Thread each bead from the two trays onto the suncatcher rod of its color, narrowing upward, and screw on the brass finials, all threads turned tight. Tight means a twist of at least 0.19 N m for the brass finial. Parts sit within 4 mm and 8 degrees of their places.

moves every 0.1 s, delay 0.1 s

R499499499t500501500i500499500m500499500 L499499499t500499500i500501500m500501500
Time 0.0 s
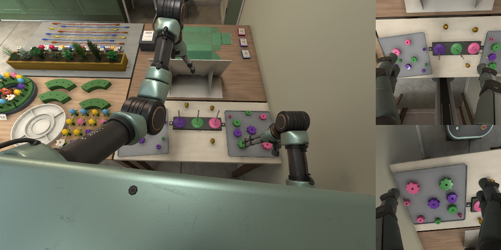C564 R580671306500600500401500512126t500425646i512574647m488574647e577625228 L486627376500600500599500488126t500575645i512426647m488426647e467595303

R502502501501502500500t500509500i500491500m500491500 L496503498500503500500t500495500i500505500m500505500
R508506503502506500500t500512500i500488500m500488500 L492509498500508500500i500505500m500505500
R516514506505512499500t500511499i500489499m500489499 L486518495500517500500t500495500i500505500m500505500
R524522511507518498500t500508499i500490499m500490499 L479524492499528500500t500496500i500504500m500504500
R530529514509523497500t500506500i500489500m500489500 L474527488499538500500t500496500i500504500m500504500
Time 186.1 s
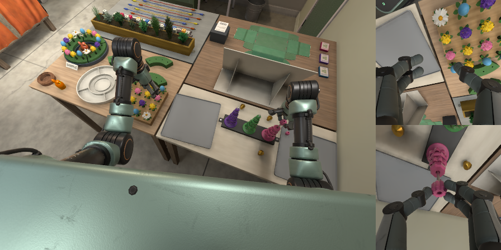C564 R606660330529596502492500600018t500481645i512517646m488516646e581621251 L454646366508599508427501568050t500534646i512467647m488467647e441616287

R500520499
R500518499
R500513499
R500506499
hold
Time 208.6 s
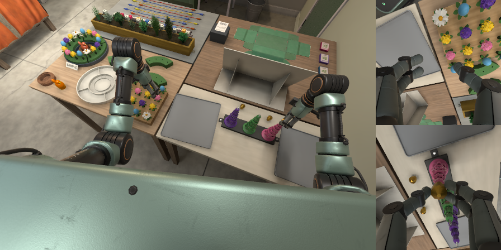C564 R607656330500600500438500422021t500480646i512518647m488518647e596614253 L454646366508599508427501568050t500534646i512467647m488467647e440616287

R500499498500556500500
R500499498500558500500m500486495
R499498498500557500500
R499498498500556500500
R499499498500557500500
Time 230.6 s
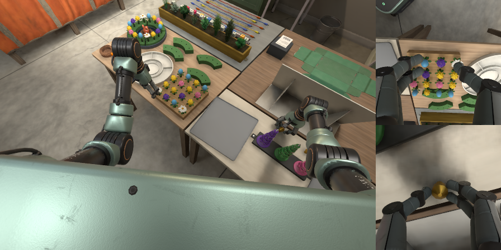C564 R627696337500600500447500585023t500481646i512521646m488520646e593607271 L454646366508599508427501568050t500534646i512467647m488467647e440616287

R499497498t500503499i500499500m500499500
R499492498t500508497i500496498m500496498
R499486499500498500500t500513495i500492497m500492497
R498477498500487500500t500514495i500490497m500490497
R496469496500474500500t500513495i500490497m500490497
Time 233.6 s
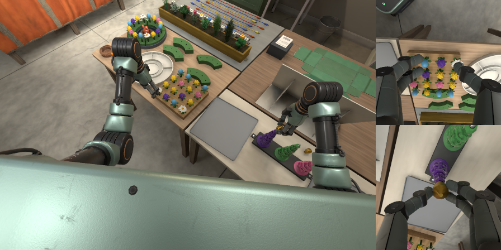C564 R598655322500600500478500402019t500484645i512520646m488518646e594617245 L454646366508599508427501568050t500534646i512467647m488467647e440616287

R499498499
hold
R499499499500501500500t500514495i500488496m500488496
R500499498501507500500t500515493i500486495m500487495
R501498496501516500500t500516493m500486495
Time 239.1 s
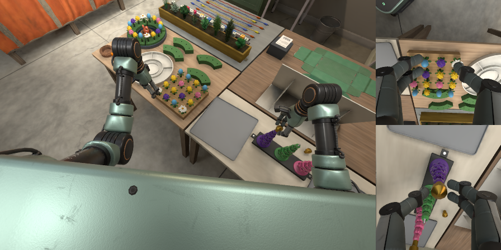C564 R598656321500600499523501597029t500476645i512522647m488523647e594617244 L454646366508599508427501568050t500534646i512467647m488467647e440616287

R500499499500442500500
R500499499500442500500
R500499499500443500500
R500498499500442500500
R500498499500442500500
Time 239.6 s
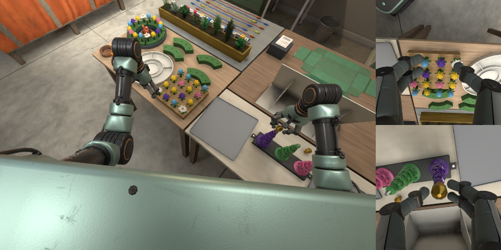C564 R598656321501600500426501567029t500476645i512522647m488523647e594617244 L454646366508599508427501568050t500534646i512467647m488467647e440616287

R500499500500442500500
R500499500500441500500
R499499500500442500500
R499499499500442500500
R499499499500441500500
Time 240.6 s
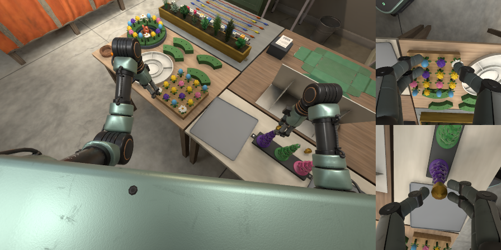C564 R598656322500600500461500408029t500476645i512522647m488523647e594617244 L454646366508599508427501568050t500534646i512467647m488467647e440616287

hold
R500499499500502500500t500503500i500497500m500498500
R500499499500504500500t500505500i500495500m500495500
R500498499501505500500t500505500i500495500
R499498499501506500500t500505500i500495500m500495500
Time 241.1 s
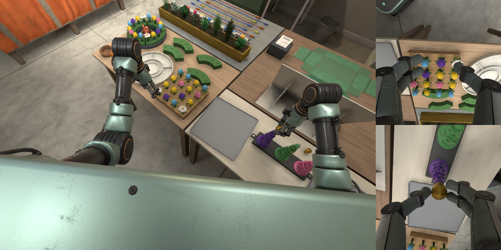C564 R598656321500600500460500408023t500479646i512519647m488520647e594617244 L454646366508599508427501568050t500534646i512467647m488467647e440616287

R499499499500511500500t500501500i500498500m500499500
R500499499500520500500t500506497i500495498m500495498
R500499499500535500500t500513494i500491496m500491496
R500499498500549500500t500514494i500490496m500490496
R500499498500555500500t500511496i500491497m500491497
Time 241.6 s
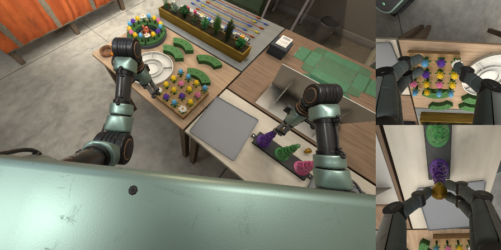C564 R599656321500600500427500432019t500482645i512517646m488518646e595617244 L454646366508599508427501568050t500534646i512467647m488467647e440616287

R500498498500557500500t500512496i500491497
R499498498500557499500t500513495i500490496m500490497
R499499498500557500500t500515494i500488496m500488496
R499499499500557500500t500516494
R499498499500558500500
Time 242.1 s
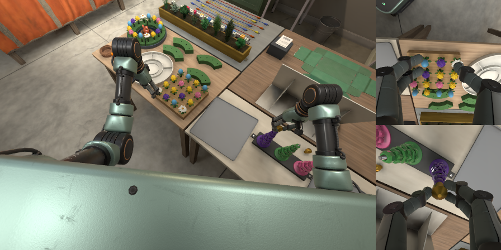C564 R599656321500600500404500529018t500482645i512517646m488518646e594617243 L454646366508599508427501568050t500534646i512467647m488467647e440616287

R499498499500557500500
R499499499500556500500
R499499499500557500500
R499499499500556500500
R499499499500556500500
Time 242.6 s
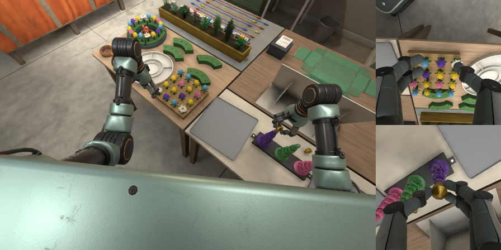C564 R598656321500600499478501597018t500482645i512517646m488518646e594617244 L454646366508599508427501568050t500534646i512467647m488467647e441616287

R500499499500556500500
R500499500500558500500
R500499500500557499500
R500499499500556499500
R500499499500557500500
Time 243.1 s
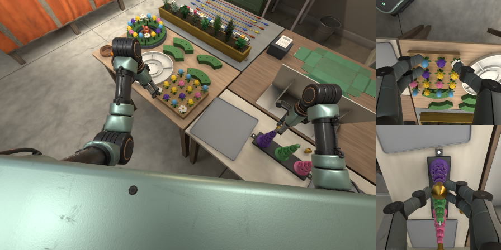C564 R598656321500600499573501568018t500482645i512517646m488517646e594617244 L454646366508599508427501568050t500534646i512467647m488467647e441616287

R500499499500556500500
R500499499500557500500
R500499499500556500500
R500499499500557500500
R500499499500557499500
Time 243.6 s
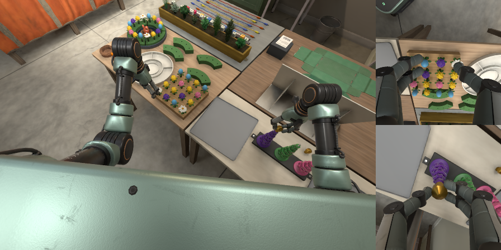C564 R598656321499600500596501472018t500482645i512517646m488517646e594617244 L454646366508599508427501568050t500534646i512467647m488467647e441616287

R500499499500558499500
R500499499500556500500
R501499499500547500500
R500499499500535500500
R500499498500521500500
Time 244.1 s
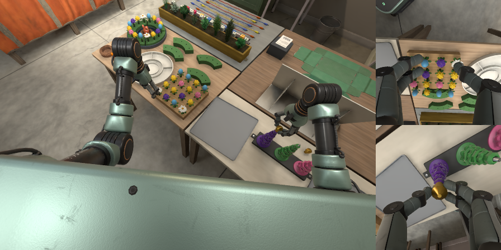C564 R598656322500600500533500405018t500482645i512517646m488517646e594617244 L454646366508599508427501568050t500534646i512467647m488467647e440616287

hold
hold
R500499499500498500500t500514494i500490496m500490497
R500499499500496500500t500506498i500496499m500496499
R500499499500492500500t500499500i500501500m500501500
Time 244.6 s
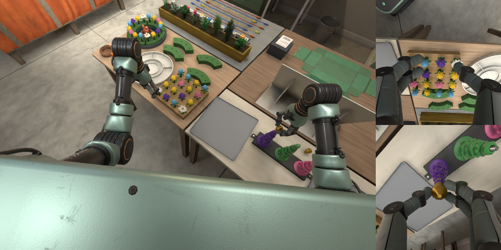C564 R598656322499600500523500403018t500482645i512517646m488518646e594617244 L454646366508599508427501568050t500534646i512467647m488467647e441616287

R500499499500485500500t500498500i500502500m500502500
R499499499500468500500t500497500i500503500m500503500
R499499499501452500500t500497500i500503500m500503500
R499499498501444500500
R499499498500443500500t500498500i500502500
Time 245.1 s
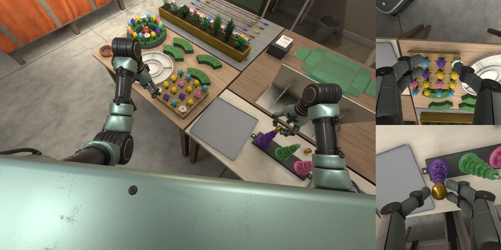C564 R598656321499600500571501430026t500478645i512520647m488521646e594617244 L454646366508599508427501568050t500534646i512467647m488467647e440616287

R499499498500443500500i500502500m500501500
R499498499500442500500
R499498498500442500500
R499499498500443500500
R500500498500442500500
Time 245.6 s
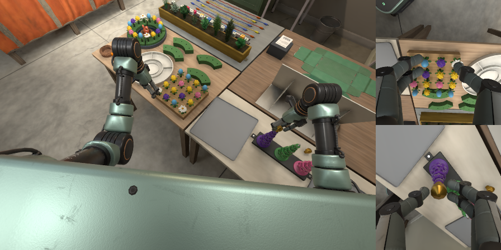C564 R598656321500600499596501527029t500476645i512523647m488522647e594617244 L454646366508599508427501568050t500534646i512467647m488467647e440616287

R500499499500442500500
R500499499500442500500
R500499499500443500500
R500499498500441500500
R500499498500442500500
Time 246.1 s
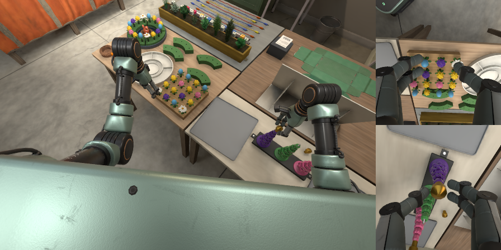C564 R598656321500600499523501597029t500476645i512523647m488522647e594617244 L454646366508599508427501568050t500534646i512467647m488467647e440616287

R500499499500442500500
R501499499500442500500
R500499500500443500500
R500499500500442500500
R500499500500443500500
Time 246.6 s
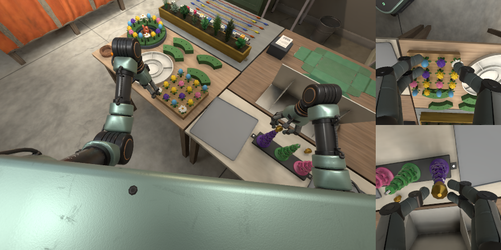C564 R599656321501600500426501567029t500476645i512523647m488522647e594617244 L454646366508599508427501568050t500534646i512467647m488467647e440616287

R500498499500441500500
R499498499500443500500
R499499499500442500500
R499499500500443500500
R499499500500443500500
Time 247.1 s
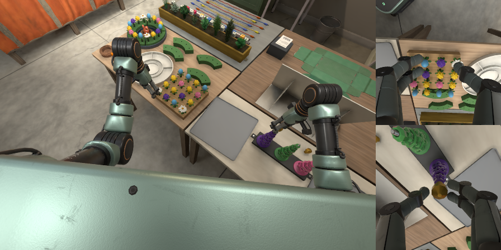C564 R599656321500600500405500468029t500476645i512523647m488522647e594617244 L454646366508599508427501568050t500534646i512467647m488467647e440616287

R499499500500442500500
R499499499500452500500
R499499499500465500500
R499499499500480500500
hold
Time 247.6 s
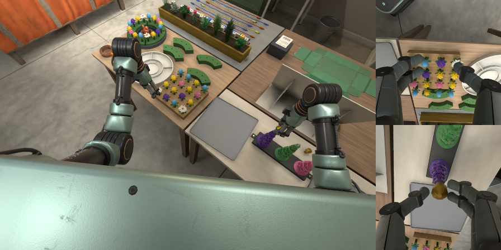C564 R598656322500600500461500408029t500476645i512523647m488522647e594617244 L454646366508599508427501568050t500534646i512467647m488467647e440616287

hold
R500499499500502500500t500502500i500497500m500498500
R500499499500504500500t500505500i500495500m500495500
R500499498500505500500i500495500
R500499498501506500500t500505500i500495500m500495500
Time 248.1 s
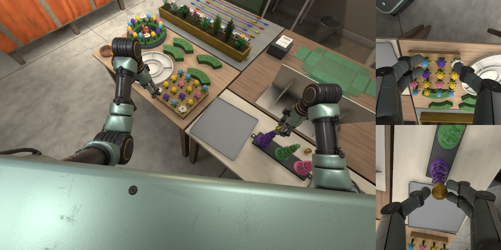C564 R598656322500600500460500408023t500479645i512520647m488520647e594617244 L454646366508599508427501568050t500534646i512467647m488467647e440616287

R500499499501511500500t500501500i500495500m500501500
R500499499500519500500t500504499i500497499m500497499
R500499499500534500500t500512495i500492496m500490496
R499499499500548500500t500516493i500489495m500486495
R499499499500555500500
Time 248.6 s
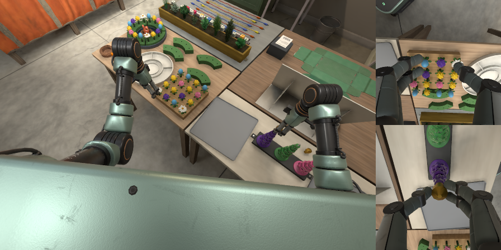C564 R599656321500600500427500432019t500482645i512517646m488519646e594617244 L454646366508599508427501568050t500534646i512467647m488467647e440616287

R499498499500555500500
R499498499500556500500t500516494i500488496m500485495
R499498499500555500500t500518492i500486495m500484494
R499498500500555499500t500520491i500485494m500482493
R500498500500556499500
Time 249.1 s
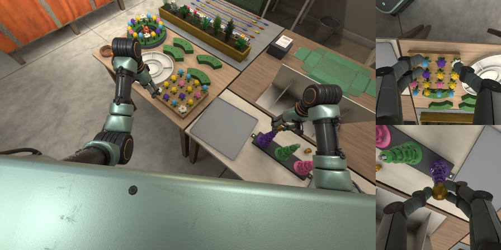C564 R599656321500600500404500527018t500483645i512516646m488518646e594617244 L454646366508599508427501568050t500534646i512467647m488467647e440616287

R500498500500555500500m500483494
R500498500500556500500
R500498500500556500500
R500498500501555499500
R500498500501556499500
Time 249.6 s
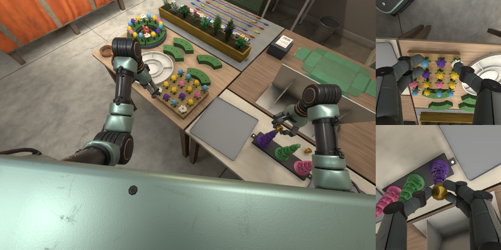C564 R598656321500600499473501596018t500482645i512516646m488518646e594617244 L454646366508599508427501568050t500534646i512467647m488467647e441616287

R501498500500555500500
R501498500500555500500
R501498500500556500500
R501498499500556500500
R501498499500556500500
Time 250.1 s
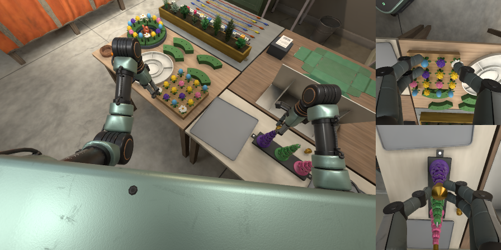C564 R598656321499600500568501573017t500482645i512516646m488518646e594617244 L454646366508599508427501568050t500534646i512467647m488467647e441616287

R501498499500556499500
R501498499500556499500
R501498499500555500500
R501498499500554500500
R501498498500547500500
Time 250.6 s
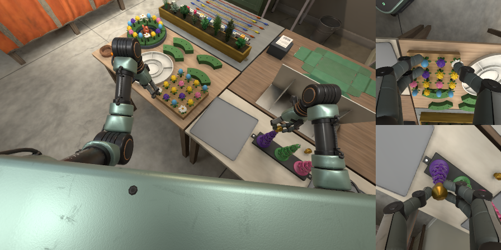C564 R598657321499600500598501481017t500482645i512516646m488518646e594617244 L454646366508599508427501568050t500534646i512467647m488467647e441616287

R500498498500538500500
R500498498500533500500
R500498498500533500500
R500498498500533500500
R500498498500531500500
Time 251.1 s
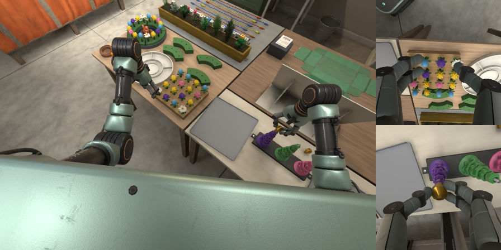C564 R598657321499600500563501422017t500482645i512516646m488518646e594617244 L454646366508599508427501568050t500534646i512467647m488467647e440616287

R500498498500524500500
R499499499500498500500
hold
hold
hold
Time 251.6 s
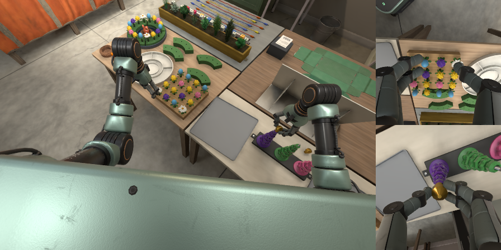C564 R598657322499600500551500414017t500482645i512516646m488518646e594617244 L454646366508599508427501568050t500534646i512467647m488467647e440616287

hold
R499498498500498500500t500517493i500488496m500486495
R499498497500495499500t500507497i500495498m500494498
R499499497500492499500t500499500i500501500m500501500
R499499498500486500500t500498500i500502500m500502500
R499498498500474500500t500498500i500503500m500503500
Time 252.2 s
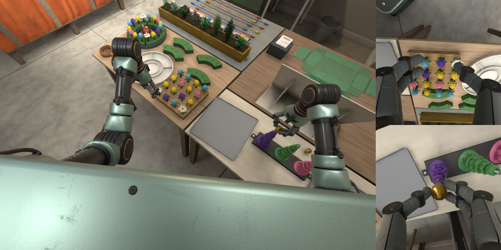C564 R598657321500600500558500419021t500480645i512517646m488519646e594617244 L454646366508599508427501568050t500534646i512467647m488467647e440616287

R499498498500463500500t500498500i500503500m500503500
R499499498500458500500
R499499498500457500500
R499499499500457500500t500499500i500502500m500501500
R500499499500457500500t500499500
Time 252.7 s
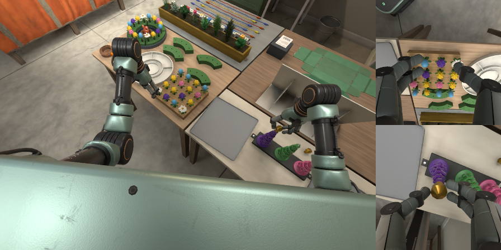C564 R598656321500600500597500476026t500478645i512521646m488522646e594617244 L454646366508599508427501568050t500534646i512467647m488467647e440616287

R500499498500463500500t500499500m500501500
R500498498500471500500t500499500i500501500
R499498499500484500500
R499499499
hold
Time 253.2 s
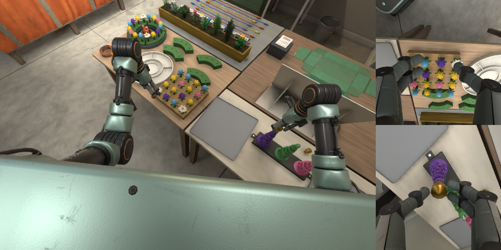C564 R598656321500600500596500526029t500477645i512522646m488523646e594617244 L454646366508599508427501568050t500534646i512467647m488467647e440616287

hold
R500499499500501500500t500504500i500496500m500496500
R500499499500503500500t500505500m500495500
R500499500501504500500t500505500i500496500
R499498500501506500500t500499500i500496500m500495500
R499498499500511500500t500499500i500495500m500495500
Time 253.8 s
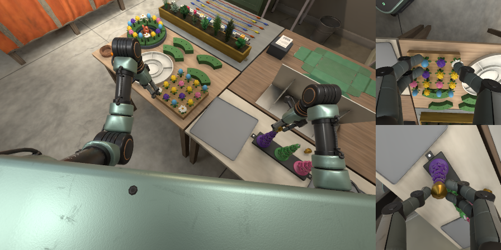C564 R598656321500600500597500523022t500480646i512519646m488519647e594617244 L454646366508599508427501568050t500534646i512467647m488467647e440616287

R499499499500517500500t500502500i500499500m500499500
R499499499500518500500t500512496i500493497m500493497
R499499499500518500500t500521491i500487494m500486494
R499499499500522500500t500526487i500482492m500480491
R500499499500525500500t500525488
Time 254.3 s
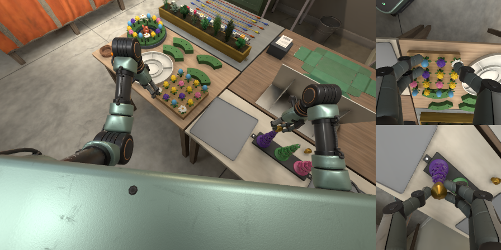C564 R598656321500600500600500496019t500481645i512516646m488517646e594617244 L454646366508599508427501568050t500534646i512467647m488467647e440616287

R500498499500526500500
R500498499500526500500
R500498499500522500500
R500498498500516500500
R499498498500509500500
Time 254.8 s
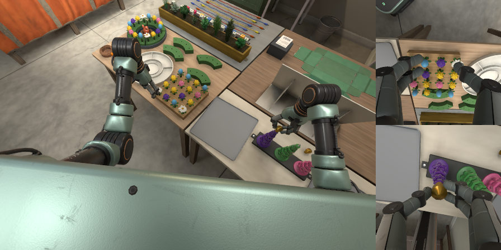C564 R598656321500600500588500453017t500482645i512515646m488517646e594617244 L454646366508599508427501568050t500534646i512467647m488467647e440616287

hold
hold
R499499498t500518492i500488495m500485494
Rt500506498i500496499m500495499
Rt500499500i500501500m500501500
Rt500498500i500502500m500502500
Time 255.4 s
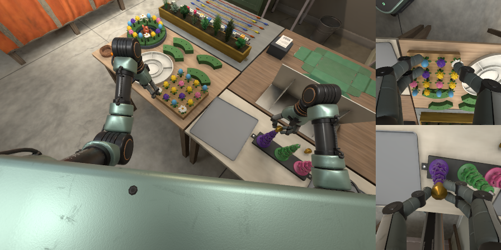C564 R598656321500600500585500447019t500481645i512516646m488517646e594617244 L454646366508599508427501568050t500534646i512467647m488467647e440616287

R499498498t500497500i500503500m500503500
R499495498t500497500i500504500m500504500
R500488499501498500500t500488500i500513500m500511500
R501480499501494499500t500490500m500510500
R507470497502486499500m500508500
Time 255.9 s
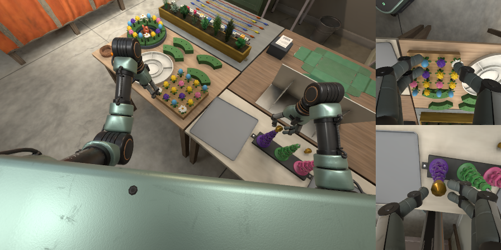C564 R598653321500600500586501449036t500472645i512525646m488525647e595617244 L454646366508599508427501568050t500534646i512467647m488467647e440616287

R515465495504477498500
R527473492506468498500
R535487488507462499500
R540500486507459500500
R542510487505457501500
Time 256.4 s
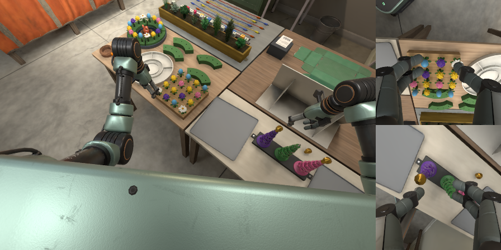C564 R611642318500600510600500500046t500468645i512531646m488531647e614603236 L454646366508599508427501568050t500534646i512467647m488467647e440616287

R542517488503458501500
R540523490501459500500
R537526491500461499500
R535530491498462498500
R535535490497462496500
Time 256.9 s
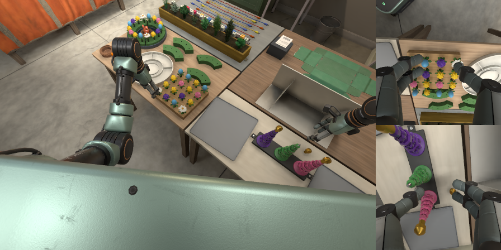C564 R632654312491599509573500568046t500468645i512531646m488531647e626587228 L454646366508599508427501568050t500534646i512467647m488467647e440616287

R533541490497462495500
R531547490497463493500
R527548491498467493500
R520544493499474495500
R513534496500483496500
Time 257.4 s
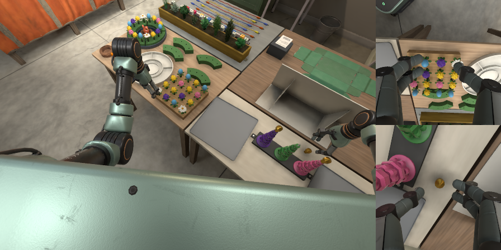C564 R649678307497600500518501598046t500468645i512531646m488531647e616600237 L454646366508599508427501568050t500534646i512467647m488467647e440616287

R507523497500490497500
R503513498500495498500
R501505499
hold
hold
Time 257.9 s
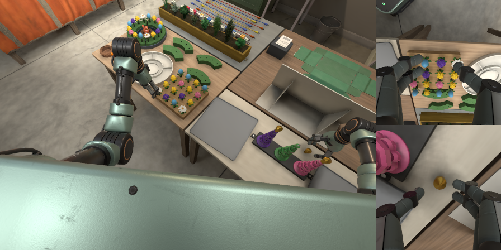C564 R653687306499600500505500600046t500468645i512531646m488531647e612604242 L454646366508599508427501568050t500534646i512467647m488467647e440616287

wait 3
R498497499
hold
R499498499
hold
hold
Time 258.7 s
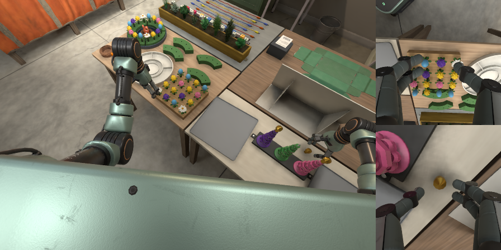C564 R653687306500600500505500600046t500468645i512531646m488531647e612604242 L454646366508599508427501568050t500534646i512467647m488467647e440616287

R499508500t500504500i500496500m500495500
R499518500
R499519500t500504500m500495500
R499515500t500504500i500496500m500495500
R499508499t500504500m500495500
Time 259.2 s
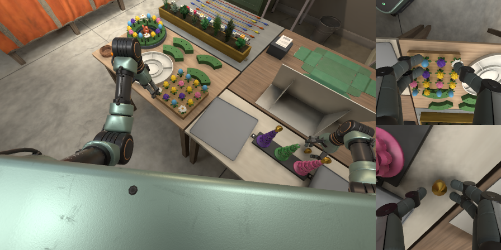C564 R653694307499600500505500600038t500472645i512527646m488526647e610605246 L454646366508599508427501568050t500534646i512467647m488467647e440616287

R499503499t500504500i500496500m500495500
R499500499t500504500i500496500m500495500
R499499499t500504500m500495500
Rt500504500i500496500m500495500
Rt500504500m500495500
